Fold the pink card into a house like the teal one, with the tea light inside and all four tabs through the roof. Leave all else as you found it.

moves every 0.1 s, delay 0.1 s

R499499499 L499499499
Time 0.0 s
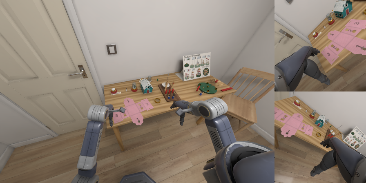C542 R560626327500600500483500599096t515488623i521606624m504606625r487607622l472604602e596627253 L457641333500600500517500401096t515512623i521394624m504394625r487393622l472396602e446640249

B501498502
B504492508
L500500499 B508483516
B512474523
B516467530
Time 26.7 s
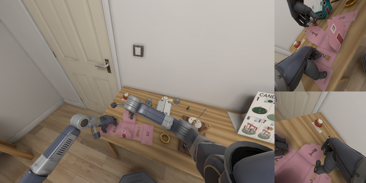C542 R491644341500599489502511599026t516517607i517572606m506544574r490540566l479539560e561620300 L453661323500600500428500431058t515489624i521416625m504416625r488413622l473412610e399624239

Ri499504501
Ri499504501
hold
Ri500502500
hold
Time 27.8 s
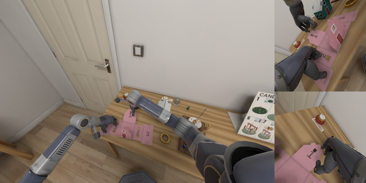C542 R493654351500597477502523597029t516517607i516577607m506544574r490540566l479539560e560618302 L453661323500600500428500431058t515489624i521416625m504417625r488413622l473412610e399624239

R497510496500494500500
R496497490501490500500 L498510498
R497488490502486500500
R499482489503483500500 L499510498
R500478487504482501500
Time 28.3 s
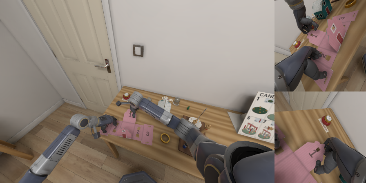C542 R492655349504598478484522596029t516517607i516577607m506544574r490540566l479539560e562620300 L453661323500600500428500431058t515489624i521416625m504416625r488413622l473412610e398624239

R500477482503482501500
R499479478503482501500e513498498
R498482476503482502500
R498486474503482502500i500499500
R498492472503482502500
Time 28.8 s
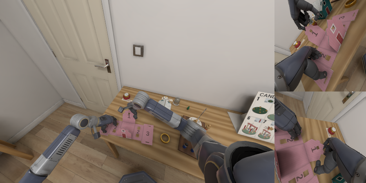C542 R492643338507599487451515586029t516517607i516577607m506544574r490540566l479539560e569619299 L453661323500600500428500431058t515489624i521416625m504416625r488413622l473412610e398624239

R498496471502482502500
R497501471502482502500
R497506472502482502500e512507484
R497513474502482503500e513509481
R497520479502482503500e513511477
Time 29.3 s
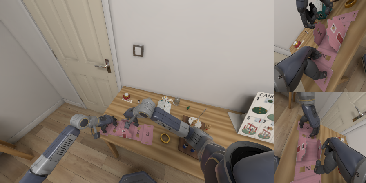C542 R491644323506600495424508564029t516517607i516577607m506544574r490540566l479539560e575623291 L453661323500600500428500431058t515489624i521416625m504416625r488413622l473412610e399624239

R498525485502482503500
R499527489501481503500
R501529494501481503500 L499511498
R501527499501483503500
R501521501501485502500
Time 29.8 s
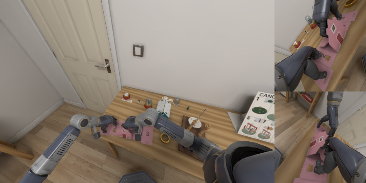C542 R490658316501600500406501533029t516517607i516576607m506544574r490540566l479539560e582628280 L453661323500600500428500431058t515489624i521416625m504416625r488413622l473412610e398624240

R500514502500488501500
R500507501500493500500
hold
R500501500500500500500i500501501
hold
hold
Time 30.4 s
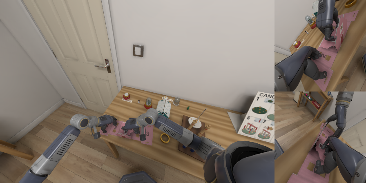C542 R490663317500600500402500519028t516517607i516576607m506544574r490540566l479539560e583627280 L453661323500600500428500431058t515489624i521416625m504416625r488413622l473412610e398624240

Ri499501501
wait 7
R507496500i499502502
R516491500
R527488500e520493490
R537487499i500499499
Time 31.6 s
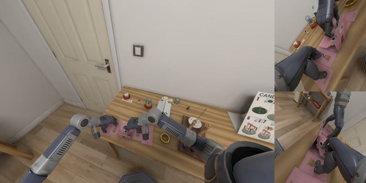C542 R495661317499600500402499519029t516517607i516578609m506544574r490540566l479539560e586626278 L453661323500600500428500431058t515489624i521416625m504416625r488413622l473412610e399624240

R543488498
R542492497500501500500
R531499495500506501500
R519506492500512502500
R514509490500515502500
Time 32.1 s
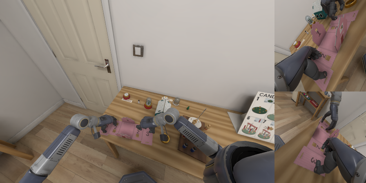C542 R515657315498600501403498526029t516517607i516577608m506544574r490540566l479539560e598623264 L453661323500600500428500431058t515489624i521416625m504417625r488413622l473412610e398624239

R513509490501515502500
R513509491501515502500e510493467
R512508492501514502500e514487474
R507505495500508502500e509490485
R502501498500502501500e503497495
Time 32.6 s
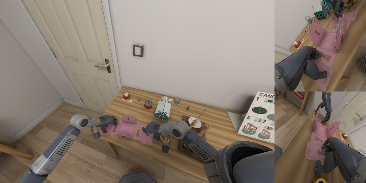C542 R522662310494600504414493551029t516517607i516577608m506544574r490540566l479539560e602622244 L453661323500600500428500431058t515489624i521416625m504416625r488413622l473412610e398624240

R500501500e501500500
hold
hold
hold
hold
R499506500e501498502
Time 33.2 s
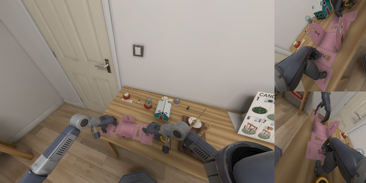C542 R522662310494600504414493551029t516517607i516577608m506544574r490540566l479539560e603621243 L453661323500600500428500431058t515489624i521416625m504416625r488413622l473412610e398624240

R498511501500501499500e503497505
R498511501e504496506
R497508500e504496506
R497504501e504496507
R495503501e503497509
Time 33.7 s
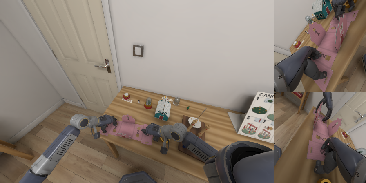C542 R521666310495600504415493552029t516517607i516577608m506544574r490540566l479539560e605619245 L453661324500600500428500431058t515489624i521416625m504416625r488413622l473412610e398624240

R494502502e502499509
R493502502e501499508
hold
R495502501t501503499
R495500501
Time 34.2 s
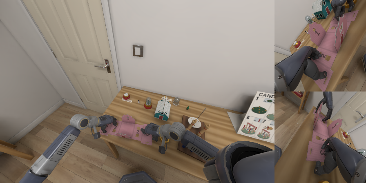C542 R519666311495600504415494552031t515515607i516577608m506544574r490540566l479539560e605618250 L452661324500600500428500431058t514489624i521416625m503416625r488413622l473412610e398625240

R495497501
R494494501t501504499
R494491501500500501500
R493488501t501505497
R492487501t502506497
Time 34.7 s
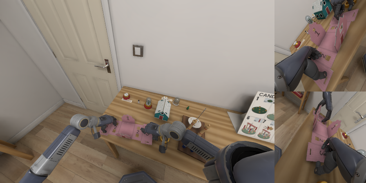C542 R519663311495600504415494552031t515515608i516577608m506544574r490540566l479539560e606618250 L452661324500600500428500431058t514489624i521416625m503417625r488413622l473412610e398625240

R490486501
R488486502t502506497
R486487502
R484488502t502505497
R483491503
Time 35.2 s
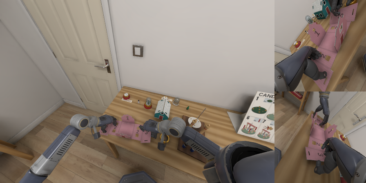C542 R516656312495600504415494552028t516517606i516577608m506544574r490540566l479539560e604619254 L452661324500600501428500431058t514490624i520417625m503416625r488413622l473412610e398625240

R483493503
R483496503
R485498503
R495501502t501498500
R506504499t501497501
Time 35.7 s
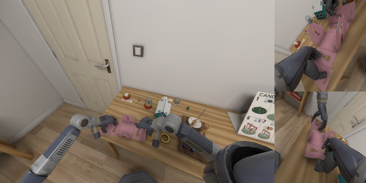C542 R510650312495600504415494552023t517522604i516577608m506544574r490540566l479539560e600622261 L453661324500600500428500431058t514489624i520416625m504416625r488413622l473412610e398625240

R514508497t500496501
R518510496t500496501
R516509497t500496501
R513505498
R508497498t499499500
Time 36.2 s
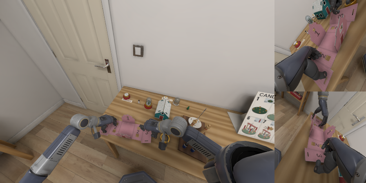C542 R518654311494600504415493552028t517517606i516577608m506544574r490540566l479539560e605618253 L453661323500600500428500431058t514489624i520416625m504416625r488413622l473412610e398624240

R502490499
R500486500
R499485500
R499488500
R499492501
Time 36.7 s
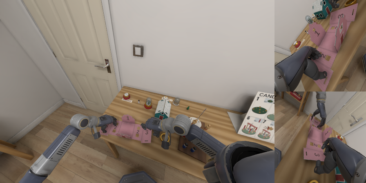C542 R519648310494600504415493552029t516517606i516577608m506544574r490540566l479539560e607616253 L453661323500600500428500431058t514489624i520416625m504416625r488413622l473412610e398624240

hold
R500499500
hold
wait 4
R499501500
hold
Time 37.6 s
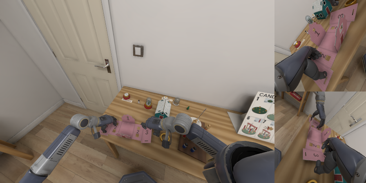C542 R519647310494600504415493552029t516517606i516577608m506544574r490540566l479539560e607616254 L453661323500600500428500431058t514489624i520416625m504416625r488413622l473412610e398624240

hold
R499500501
hold
hold
Rt501498504i500503505m500500505
Rt503491512i502512514m499502521
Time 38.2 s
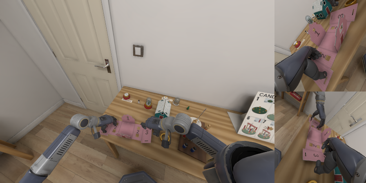C542 R519647311494600504415493552029t516517607i516577608m506544574r490540566l479539560e607616255 L453661323500600500428500431058t514489624i520416625m504416625r488413622l473412610e398624240

Rt499482517i505522516m498522542
Rt498476512i505520510m500555544
Rt498481504i506513502m501553527
Rt499489499i504506499m502539507
Rm501517500
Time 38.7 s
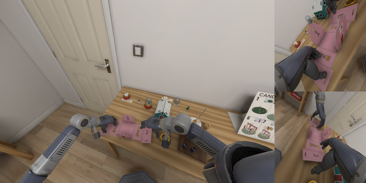C542 R519647311494600504415493552094t516491624i522604625m506595626r490540566l479539560e607616255 L453661323500600500428500431058t514489624i520416625m504416625r488413622l473412610e398624240

hold
hold
hold
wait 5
R505485510501500499500t500510502i500493501m500496500
R512472522502499498500t500517502i500485501m500488500
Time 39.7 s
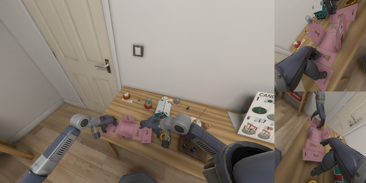C542 R519646311495600504415493552096t515488623i524606624m506606626r490540566l479539560e607616255 L453661323500600500428500431058t514489624i520416625m504416625r488413622l473412610e398624240

R516471530503499497500t500516501i500486501
R519474535503499497500t500511500i500489500m500489500
R520477539503499498500t500504500i500496500m500489500
R521480540503499498500t500503500i500496500m500495500
R522483541503500497500i500497500m500495500
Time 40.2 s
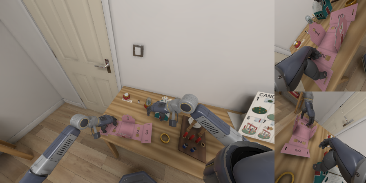C542 R530631330499600509414494550066t515507625i524588626m506588626r490540566l479539560e610608268 L453661323500600500428500431058t514489624i520416625m504416625r488413622l473412610e398624239

R522485542503500497500t500505500i500499500m500499500
R522488542503499498500t500514499i500495500m500494499r500501498l500500498
R522490542503499498500t500504500i500498500m500497500r500501500l501500500
R522492542504499497500t500496500i500499500m500499500r500500501e499485518
R523494542504500497500l500500501
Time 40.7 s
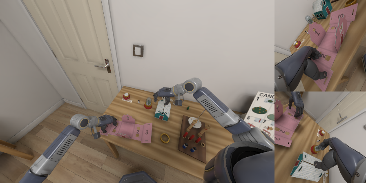C542 R542624354503599514413496548053t515516624i524583626m506583625r490541565l479539559e611599279 L453661323500600500428500431058t514490624i521416625m504416625r488413622l473412610e398624239

R523498543503500497500i500501500
R523501543503499497500
R523506542504499497500
R522512541504500497500e490495516
R521518540504500497500e488497517
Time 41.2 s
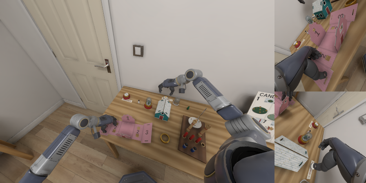C542 R556625378508598520412498547060t515509625i524584626m506584625r490540566l478539560e607594289 L453661323500600500428500431058t514490624i521417625m504416625r488413622l473412610e398624239

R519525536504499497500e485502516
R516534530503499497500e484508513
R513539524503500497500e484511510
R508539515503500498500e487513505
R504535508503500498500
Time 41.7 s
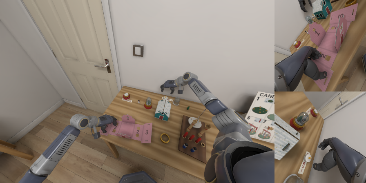C542 R565642395513596526411499546060t515509625i524584626m506584625r490540566l478539560e598596297 L453661323500600500428500431058t514490624i521417625m504417625r488413622l473412610e398625239

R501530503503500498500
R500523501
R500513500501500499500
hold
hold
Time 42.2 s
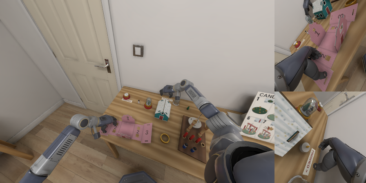C542 R566654397515595529411500546060t515509625i524584626m506584625r490540566l478539560e595602297 L453661323500600500428500431058t514490624i521417625m504417625r488413622l473412610e398624239

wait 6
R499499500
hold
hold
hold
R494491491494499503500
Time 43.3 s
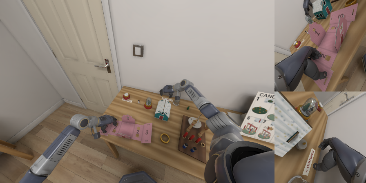C542 R566654397515595529411500546060t515509625i524584626m506584625r490540566l478539560e595602297 L453661323500600500428500431058t514490624i521417625m504417625r488413622l473412610e398624239

R488484482488499506500
R484489476486499506500
R483499474486499507500
R486509478487499506500
R490514485489499505500e495501504
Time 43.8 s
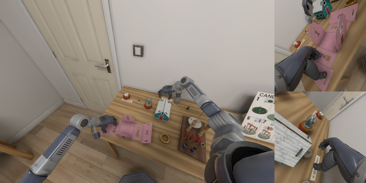C542 R559650386505599510410500544060t515509625i524584626m506584625r490540566l478539560e596600298 L453661323500600500428500431058t514490624i521417625m504417625r488413622l473412610e398624239

R494510493494500503500
R498503498498500501500
hold
R499499500
hold
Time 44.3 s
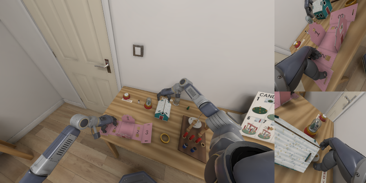C542 R557654382500600500410500543060t515509625i524584626m506584625r490540566l478539560e594600298 L453661323500600500428500431058t514490624i521417625m504417625r488413622l473412610e398624239

hold
hold
R499510499t500508500i500492500m500492500
R499519499501501500500t500512500i500489500m500488500
R499517500t500512500i500488500m500488500
R500511500t500511500i500487500m500488500
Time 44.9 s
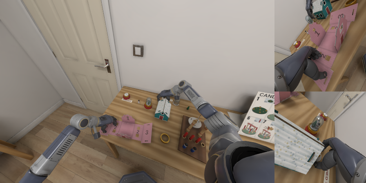C542 R556659382500600500410500544043t515518625i524576626m506575625r490540566l478539560e593602298 L453661323500600500428500431058t514490624i521417625m504417625r488413622l473412610e398624239

Rt500510500i500494500m500495500
Rt500499500
Rt501505499i500497499m500498499r500500499l501500499
Rt501511497i499494498m500494498r500500497l501500497
Rt501517496i499492498m500493497
Rr500500497l501500497
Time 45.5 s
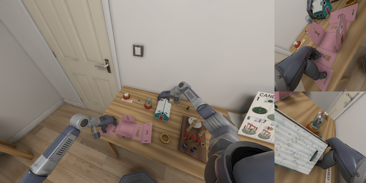C542 R557661382500600501410500544031t515523625i524569626m506569625r490540565l479539559e592603298 L453661323500600500428500431058t514490624i521417625m504417625r488413622l473412610e398624239

Rt501517496i499490498m500491497r500500497l501500498
Rr500500497l500500498
R499496500t502516496r500500497l500500498
R499492500
R500485500r500501497l500501498
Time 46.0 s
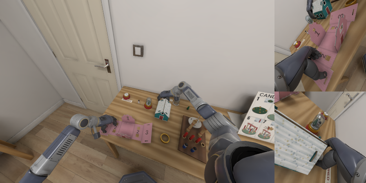C542 R556660382500600501410500544030t515523625i524568626m507568625r490540560l479539554e593603298 L453661323500600500428500431058t514490624i521417625m504417625r488413622l473412610e398624239

R500479499
R500475499e507489502
R499475500m499492498r500501498l500501498e506488503
R499485500e503492502
hold
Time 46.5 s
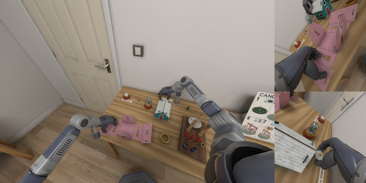C542 R556648382500600501410500544030t515523624i524568626m506568625r490541557l478541552e596599298 L453661323500600500428500431058t514490624i521417625m504416625r488413622l473412610e398624239

Rr499501499l500501499
hold
R500497502
R503485515500499500500
R505471527500497500500
R502461521500497500500
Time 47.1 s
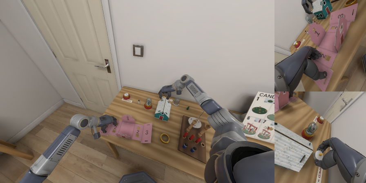C542 R557646385500600501410500544030t515523624i524568626m506568625r490542556l478542551e594596301 L452661323500600500428500431058t514490624i521417625m504416625r488413622l473412610e398624239

R498457505500497500500
R493464482e517491491
R488474463500498499500e528502478
R484484454500497500500e527510473 L499510497
R480491452500497500500e522513473
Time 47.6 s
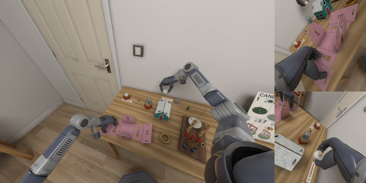C542 R555626382501600501408500539030t515523624i524568626m506568625r490542556l478542551e598588301 L453661323500600500428500431058t514490624i521417625m504417625r488413622l473412610e398624239

R478497452499497500500e517514474
R477500453e513514476
R476502454499498501500e510514478 L499511498
R475505454499497500500e507514480
R472508456499497500500e504514483
